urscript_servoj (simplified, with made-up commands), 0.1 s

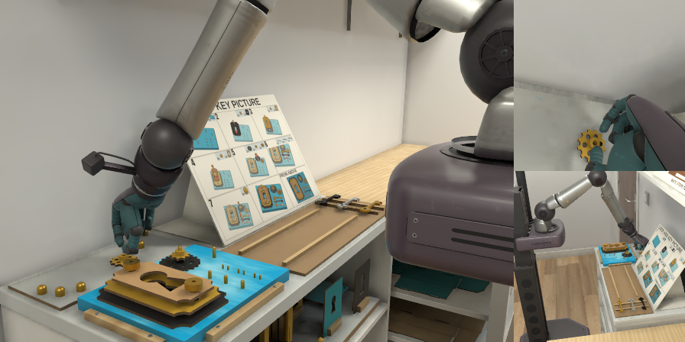R joints 9 60 19 95 61 -26 -43, 638 36 24, 6 13 -99, 90 -43 0, 11, tips 18 29 106, 17 66 108, 6 43 74, -10 40 66, -21 39 60. Torso joints 791. Base. Camera 7 582 346, 53 -82 -22, -84 -55 0
servoj([0.1518, 1.0547, 0.3282, 1.6501, 1.0632, -0.4484, -0.7509])
rq_move(226)
set_thumb([0.018, 0.029, 0.106])
set_index([0.017, 0.066, 0.108])
set_middle([0.006, 0.043, 0.074])
set_ring([-0.010, 0.040, 0.066])
set_little([-0.021, 0.039, 0.060])
set_torso([0.791])
set_base([0.000, 0.000, 0.0000])

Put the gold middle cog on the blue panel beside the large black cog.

servoj([0.1546, 1.0681, 0.3297, 1.6428, 1.0486, -0.4513, -0.7419])
rq_move(225)
set_thumb([0.018, 0.028, 0.106])
set_middle([0.006, 0.044, 0.074])
set_base([0.000, 0.000, 0.0001])
